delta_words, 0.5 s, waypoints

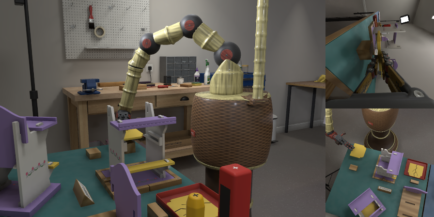R -182 340 1257, 13 4 -99, 2 -100 -4, 8. Camera 419, 0 19 98, 100 0 0

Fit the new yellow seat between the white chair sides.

R right 5 up 63 near 164 tipnear 2 tipright 1 close 8
